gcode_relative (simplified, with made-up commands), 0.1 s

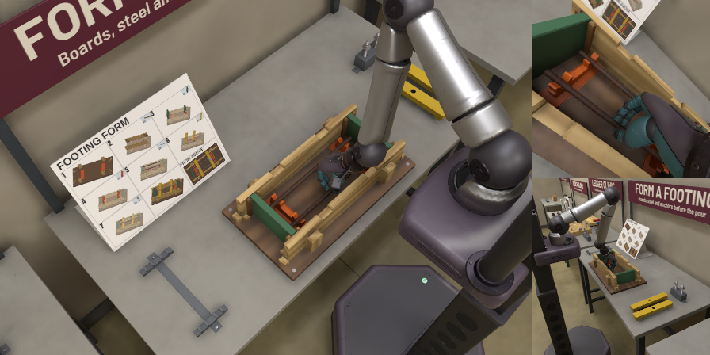R 378 74 876, -20 0 -98, 98 9 -20, 6, tips 17 37 124, 24 58 125, 6 57 124, -10 43 56, -22 41 51. Base. Camera -46 713 2154, 38 -35 -85, -69 -72 -1

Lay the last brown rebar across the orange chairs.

G91 G1 X0.0 Y0.0 Z0.0 A0.0 B0.0 C0.0 S0.0
M100 (thumb) 0.0 -8.6 2.5
M100 (index) 0.9 4.5 1.0
M100 (middle) -0.4 4.0 1.0
